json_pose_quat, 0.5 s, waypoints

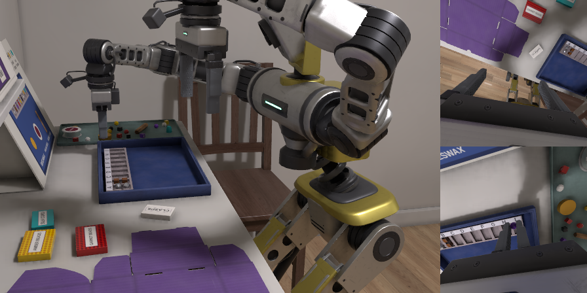R 457 -275 67, 0 -1 -100, -18 -98 1, 13. L 378 205 263, 0 0 -100, 0 -100 0, 110. Base. Camera 674 960 456, -39 -86 -33, -92 40 2
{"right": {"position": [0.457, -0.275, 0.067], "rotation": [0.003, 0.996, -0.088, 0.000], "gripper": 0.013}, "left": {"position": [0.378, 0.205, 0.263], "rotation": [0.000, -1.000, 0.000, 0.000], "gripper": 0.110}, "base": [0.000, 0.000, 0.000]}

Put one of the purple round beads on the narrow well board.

{"right": {"position": [0.463, -0.147, 0.066], "rotation": [0.001, 0.996, -0.088, 0.001], "gripper": 0.000}}
